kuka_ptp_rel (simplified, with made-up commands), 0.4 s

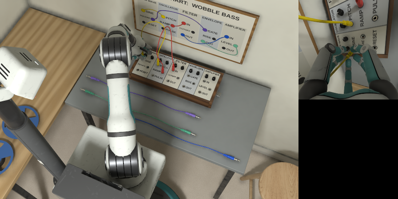R joints -28 52 85 -37 35 -56, 686 236 919, 36 -20 -91, -35 88 -33, 29, tips 0 -22 147, 21 -7 147, 13 18 147, -13 19 147, -22 -7 147. Torso joints 767. Base. Camera -238 -257 2347, 43 22 -88, 41 -91 -3

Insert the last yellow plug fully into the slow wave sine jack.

GRIP(11.6)
SET_thumb({thumb_x 0.0, thumb_y 5.6, thumb_z 0.1})
SET_index({index_x -6.0, index_y 2.1, index_z 0.2})
SET_middle({middle_x -3.8, middle_y -4.9, middle_z 0.2})
SET_ring({ring_x 3.1, ring_y -5.0, ring_z 0.2})
SET_little({little_x 5.1, little_y 2.0, little_z 0.2})
